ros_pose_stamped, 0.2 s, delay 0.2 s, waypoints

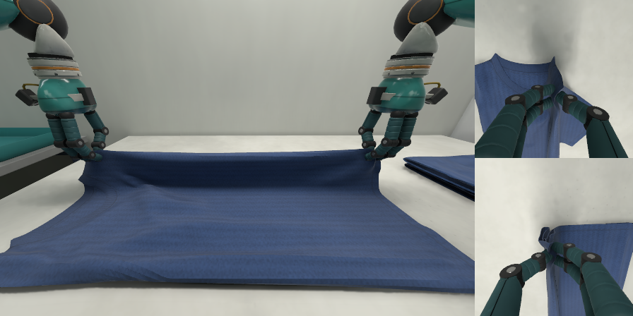R 521 -297 897, -1 -1 -100, -100 -1 1, 0, tips 0 -9 145, 12 4 146, -12 4 146. L 520 314 895, 0 -1 -100, 100 1 0, 0, tips 0 11 145, 12 -5 146, -12 -5 146. Base. Head 0 25. Camera 199 0 1035, 91 0 -42, 0 -100 0
right_pose: {position: {x: 0.5212, y: -0.2966, z: 0.8970}, orientation: {x: 0.711, y: -0.703, z: 0.000, w: 0.004}}
right_gripper: {position: 0.0000}
right_thumb: {thumb_x: 0.0000, thumb_y: -0.0089, thumb_z: 0.1449}
right_index: {index_x: 0.0115, index_y: 0.0041, index_z: 0.1463}
right_middle: {middle_x: -0.0115, middle_y: 0.0043, middle_z: 0.1463}
left_pose: {position: {x: 0.5202, y: 0.3141, z: 0.8955}, orientation: {x: 0.705, y: 0.709, z: -0.001, w: 0.004}}
left_gripper: {position: 0.0000}
left_thumb: {thumb_x: 0.0000, thumb_y: 0.0105, thumb_z: 0.1452}
left_index: {index_x: 0.0115, index_y: -0.0054, index_z: 0.1463}
left_middle: {middle_x: -0.0115, middle_y: -0.0054, middle_z: 0.1463}
base: {forward: 0.0000, left: 0.0000, turn_left: 0.000}
head: {pan: 0.001, tilt: 0.437}

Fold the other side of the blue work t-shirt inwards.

right_pose: {position: {x: 0.4912, y: -0.2967, z: 0.9270}, orientation: {x: 0.709, y: -0.705, z: -0.002, w: 0.005}}
right_thumb: {thumb_x: 0.0000, thumb_y: 0.0185, thumb_z: 0.1275}
right_index: {index_x: 0.0115, index_y: -0.0177, index_z: 0.1339}
right_middle: {middle_x: -0.0115, middle_y: -0.0172, middle_z: 0.1339}
left_pose: {position: {x: 0.4902, y: 0.3141, z: 0.9255}, orientation: {x: 0.707, y: 0.708, z: -0.005, w: 0.000}}
left_thumb: {thumb_x: 0.0000, thumb_y: -0.0184, thumb_z: 0.1275}
left_index: {index_x: 0.0115, index_y: 0.0165, index_z: 0.1335}
left_middle: {middle_x: -0.0115, middle_y: 0.0162, middle_z: 0.1337}
base: {forward: -0.0007, left: 0.0000, turn_left: 0.000}
head: {pan: -0.010, tilt: 0.434}
